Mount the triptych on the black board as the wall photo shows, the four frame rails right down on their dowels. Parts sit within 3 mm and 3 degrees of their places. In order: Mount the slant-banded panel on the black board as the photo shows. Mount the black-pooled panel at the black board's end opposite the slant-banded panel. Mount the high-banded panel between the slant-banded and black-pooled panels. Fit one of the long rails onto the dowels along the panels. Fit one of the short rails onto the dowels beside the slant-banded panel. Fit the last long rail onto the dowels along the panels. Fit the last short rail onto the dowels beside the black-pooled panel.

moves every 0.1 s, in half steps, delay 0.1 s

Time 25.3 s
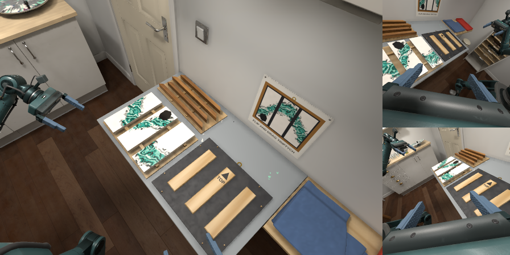C556 R494662267464548580593511535110e488687175 L389658369579555473480480404110e303666335

hold
B501500497
B505501488
B511501475
B516501462
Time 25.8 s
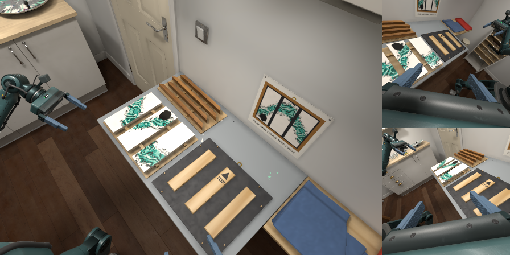C556 R496662265467548581594511532110e487687173 L395658370578555470477481405110e308666339

B520501451
B524502442
B528502434
B531502427
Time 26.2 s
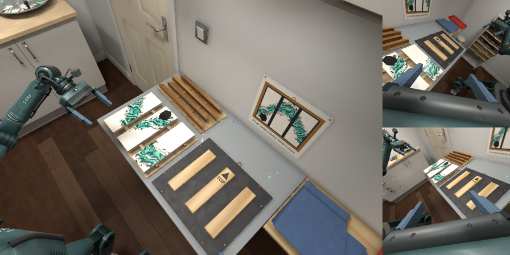C556 R504662254480548585598511516110e480687165 L421658375572555457462480410110e330666359

B532501423
B533501421
B533501421
B532502424
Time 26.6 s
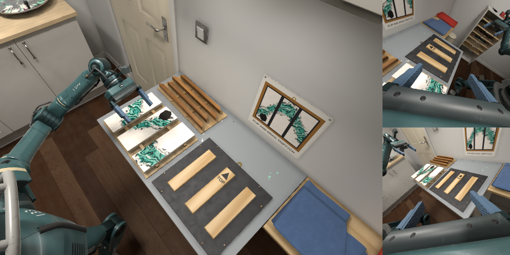C556 R513662238500548588599511493110e468687157 L460658374560555442442480421110e367666379

B530502428
B527502434
B524501442
B520501452
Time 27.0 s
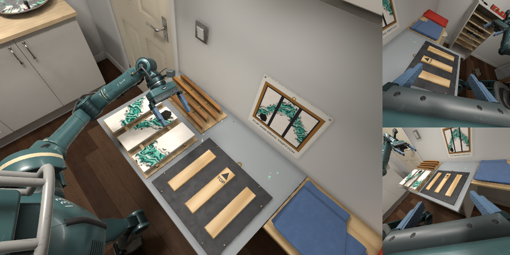C556 R516662224516548586596511476110e459687152 L488658368549555432429480433110e394666388

B516501463
B511501475
B505501488
hold
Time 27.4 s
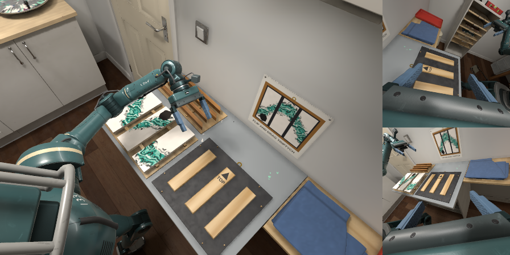C556 R517662216524548584593512466110e452687150 L504658362542555428422480440110e416666392

hold
hold
hold
hold
hold
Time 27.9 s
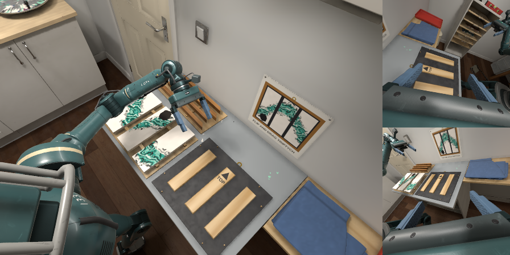C556 R517662216524548584593511466110e452687150 L503658362542555428423480440110e416666392

Le508512494
Le518526486
Le527536479
Le531536475
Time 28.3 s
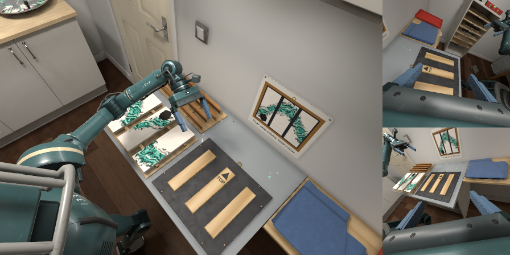C556 R517662216524548584593511466110e452687150 L503658362542555428423481440110e419671389

Le533536473
Le535534471
Le533528471
L500502500
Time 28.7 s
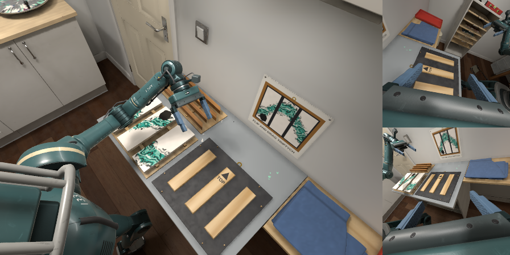C556 R517662216524548584593511466110e452687150 L503658362542555428423480440110e426678383

hold
hold
hold
L488506510502494500500e476504511
L473518523504486500500e443508523
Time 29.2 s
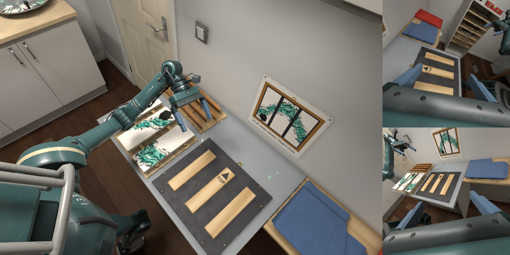C556 R517662216524548584593511466110e452687150 L503658362542555428423481440110e425678384

L449534543504474500500
L431546556506464500500
L416556566510458502500
L412558570510456504500
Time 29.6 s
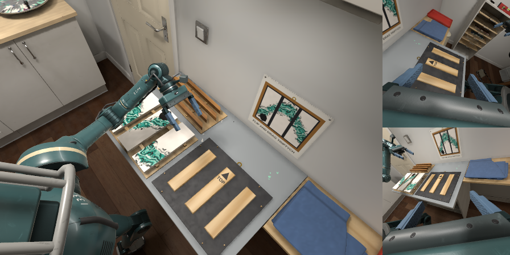C556 R517662216524548584594511466110e452687150 L492666372556558441437483424110e401683388

L412558570510454504500e362522484
L412560570508454504500e381532467
L412562570508454506500e399540453
L412564570508454508500e417544444
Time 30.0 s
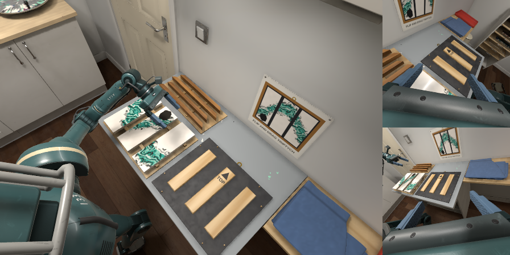C556 R517662216524548584593511466110e452687150 L473679386571562467467488406110e375690382

L412564572508454508500
L412566572506454508500
L412566572506454508500
L410566572504452510500
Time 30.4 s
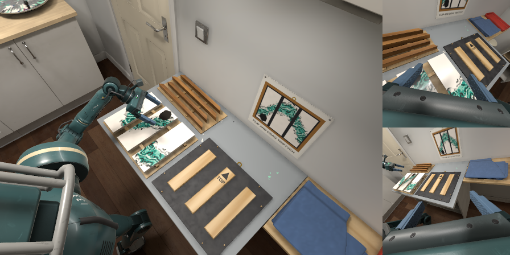C556 R517662216524548584594511466110e452687150 L455691401574567495500492400110e361699368

L410566572504452510500
L410566572502452510500
L410566572502452510500
L412566572502452510500
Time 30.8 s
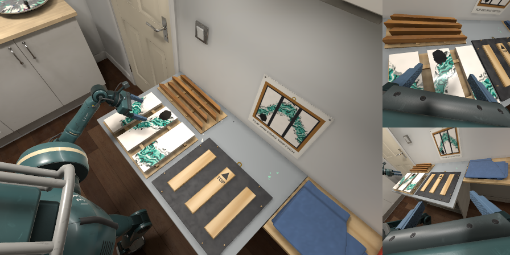C556 R517662216524548584593511466110e452687150 L436704416567571521534496406110e354703356

L418562566502456510500
L429556556500462510500e499516472
L449544539500472506500
L471530523500484504500
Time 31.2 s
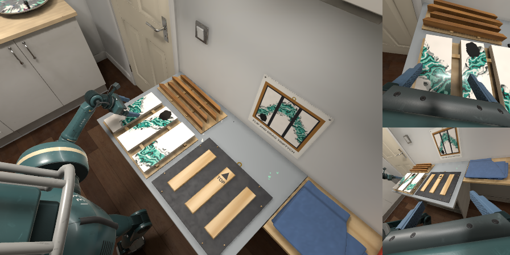C556 R517662216524548584593511466110e452687150 L420716429553575540560500420110e353706350

L488514510500492502500
hold
hold
hold
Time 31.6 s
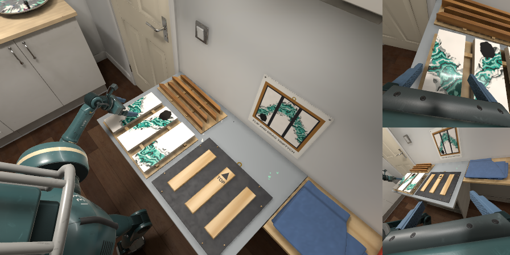C556 R517662216524548584593511466110e452687150 L418719431550575543565500424110e353707349

hold
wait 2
L502506502
L504514502
L508522504
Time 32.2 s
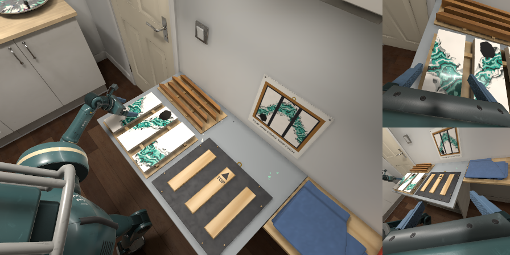C556 R517662216524548584593511466110e452687150 L418720432550575543564501423110e353707349

L510528506498500498500
L510532508
L510532506
L506524506
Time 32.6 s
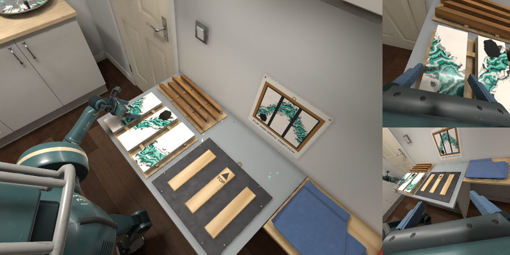C556 R517662216524548584593511466110e452687150 L420726433551575542564499423110e355708349

L504514504
L502506502
hold
hold
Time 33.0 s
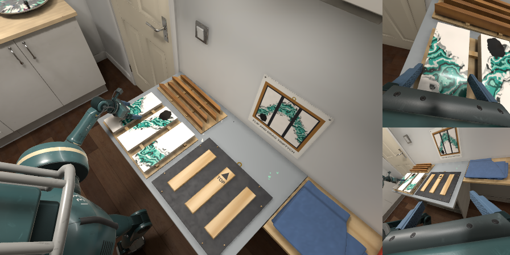C556 R517662216524548584593511466110e452687150 L421728434551575542564499423110e356709349

L500500500500500500460
L500500500500500500460
L500500500500500500460
L500500500500500500490
L500500500500500500490
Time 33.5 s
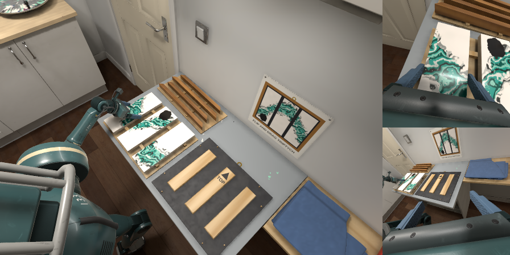C556 R517662216524548584593511466110e452687150 L421728434551575542564499423103e356709349

L500500500500500500490
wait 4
L500492500
L500482500
L500462500
L500450500
L500454500
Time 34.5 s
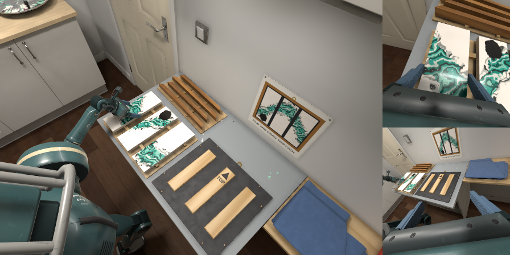C556 R517662216524548584593511466110e452687150 L421723434551575542564499423103e355707351

L500466500
L500482500
hold
hold
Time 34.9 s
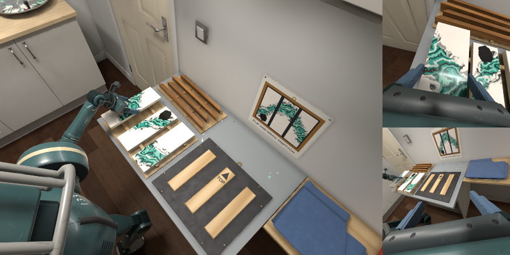C556 R517662216524548584593511466110e452687150 L421717434551575542564499423103e355706353

hold
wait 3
L512498486
L527496469
L549492445e514516484
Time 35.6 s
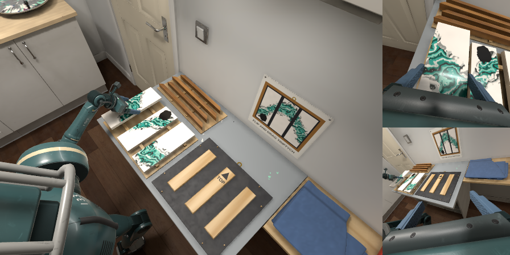C556 R517662216524548584593511466110e452687150 L422717432551575542564499423103e355706353

L568492426
L582492414
L586494408
L586494406
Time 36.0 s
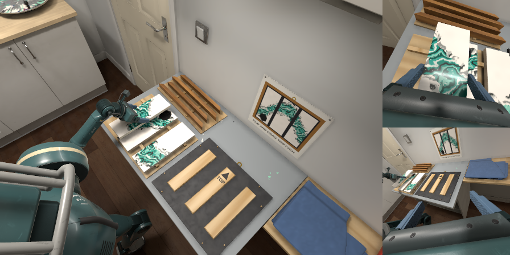C556 R517662216524548584593511466110e452687150 L439715413550575543565500424103e360710349

L586496406e546524495
L586496406e556526497
L586498406e562524498
L580498414500502500500e550508519
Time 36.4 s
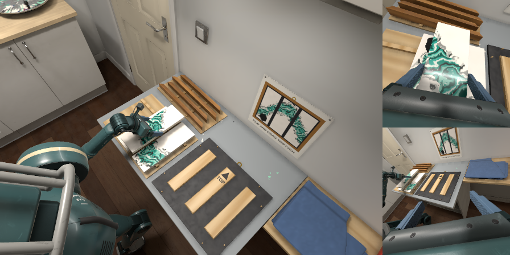C556 R517662216524548584593511466110e452687150 L457714394551575543565500424103e371715349

L576496420e522464585
L572496424500502498500e516422636
L566500428e538408639
L564502430e571418610
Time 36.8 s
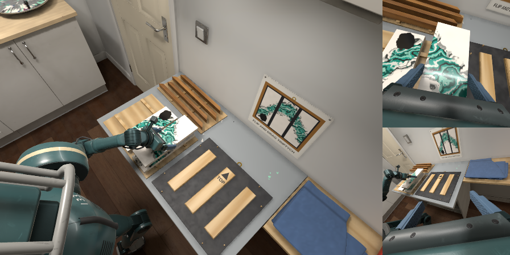C556 R517662216524548584593511466110e452687150 L473714377551574543564500423103e378704371

L564504430e594432578
L566502430498500502500e611452549
L572502426e623468521
L580502414e634478497
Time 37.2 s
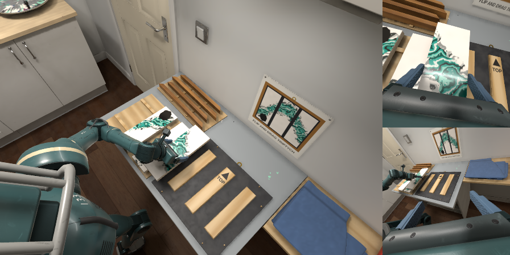C556 R517662216524548584593511466110e452687150 L487714362551575543565500424103e401694382

L586502406e635484475
L589502404e631484459
L589502404e627470455
L587502404e623452453
